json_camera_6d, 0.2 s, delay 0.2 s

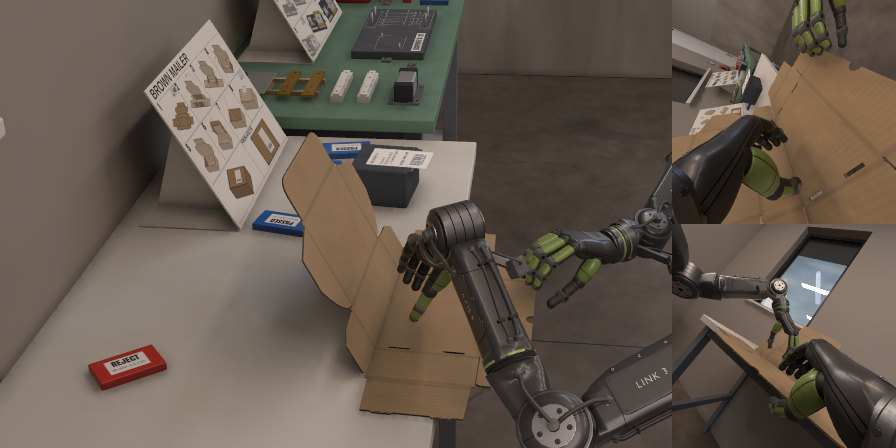R 330 105 1763, -68 73 -4, -56 -56 -60, 43, tips 15 17 125, 21 75 125, 4 75 125, -13 76 122, -28 77 109. L 126 113 1672, -35 77 53, -22 48 -85, 58, tips 15 -11 124, 21 -83 125, 4 -85 125, -13 -85 121, -28 -87 109. Base. Camera 1724, -4 -89 -45
{"right": {"position": [0.330, 0.105, 1.763], "rotation": [0.462, 0.390, -0.796, -0.565, -0.563, -0.603], "gripper": 0.043, "thumb": [0.015, 0.017, 0.125], "index": [0.021, 0.075, 0.125], "middle": [0.004, 0.075, 0.125], "ring": [-0.013, 0.076, 0.122], "little": [-0.028, 0.077, 0.109]}, "left": {"position": [0.126, 0.113, 1.672], "rotation": [0.911, 0.412, 0.002, -0.215, 0.480, -0.851], "gripper": 0.058, "thumb": [0.015, -0.011, 0.124], "index": [0.021, -0.083, 0.125], "middle": [0.004, -0.085, 0.125], "ring": [-0.013, -0.085, 0.121], "little": [-0.028, -0.087, 0.109]}, "base": [0.000, 0.000, 0.000]}

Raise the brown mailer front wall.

{"right": {"position": [0.294, 0.128, 1.752], "rotation": [0.462, 0.396, -0.794, -0.560, -0.564, -0.607], "gripper": 0.040, "thumb": [0.015, 0.019, 0.125], "index": [0.021, 0.074, 0.125], "middle": [0.004, 0.074, 0.125], "ring": [-0.013, 0.075, 0.122], "little": [-0.028, 0.076, 0.109]}, "left": {"position": [0.116, 0.146, 1.704], "rotation": [0.910, 0.414, 0.003, -0.216, 0.482, -0.849], "gripper": 0.060, "thumb": [0.015, -0.009, 0.124], "index": [0.021, -0.085, 0.125], "middle": [0.004, -0.085, 0.125], "ring": [-0.013, -0.084, 0.121], "little": [-0.028, -0.087, 0.109]}, "base": [0.000, 0.000, 0.000]}
